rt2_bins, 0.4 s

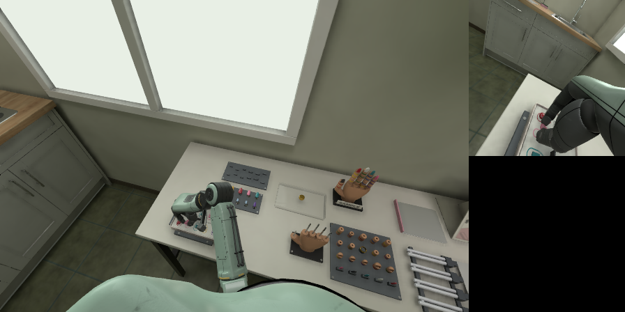R 234 426 59, -12 1 -99, -32 95 5, 0, tips 19 43 149, 21 71 150, 8 53 85, -13 49 76. Base. Head 41 49. Camera 89 52 847, 50 44 -75, 66 -75 0

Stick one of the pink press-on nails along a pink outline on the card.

0 128 126 122 128 128 130 255 128 128 128 128 128 128 128 128 128 128 128 128 128 128 128 128 128
